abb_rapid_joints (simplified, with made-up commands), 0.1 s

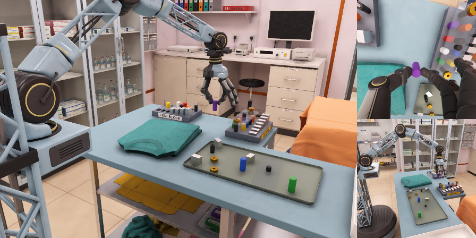R joints -1 51 -32 73 25 61 52, 843 -246 157, 1 -5 -100, 10 -99 5, 16, tips 0 -21 176, 30 95 176, 0 18 178, -30 95 176. Torso joints 504. Base. Camera -392 -756 537, 81 47 -34, 50 -86 0
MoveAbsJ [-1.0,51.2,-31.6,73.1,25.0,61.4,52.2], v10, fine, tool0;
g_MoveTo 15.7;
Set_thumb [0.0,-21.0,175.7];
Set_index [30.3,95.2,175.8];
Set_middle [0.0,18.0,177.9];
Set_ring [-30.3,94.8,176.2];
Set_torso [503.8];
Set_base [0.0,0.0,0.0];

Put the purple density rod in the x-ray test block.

MoveAbsJ [-2.4,53.0,-28.4,67.9,23.3,62.9,47.0], v400, fine, tool0;
g_MoveTo 0.9;
Set_thumb [0.0,-7.4,170.2];
Set_index [30.3,94.6,176.1];
Set_middle [0.0,-2.4,169.1];
Set_ring [-30.3,94.1,175.8];
